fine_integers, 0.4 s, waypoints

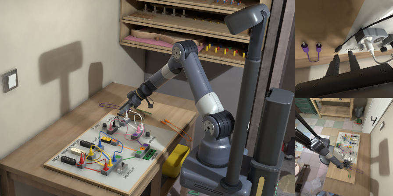R 627 -169 58, 62 34 -71, -48 88 0, 26. Base. Camera -272 1505 1035, 37 -82 -43, -90 -43 5
62736,-16887,5809,-5861,23002,2406,2609,0,0,0

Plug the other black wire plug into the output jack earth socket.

62952,-16987,5609,-4554,23170,1912,2609,-3,0,-3
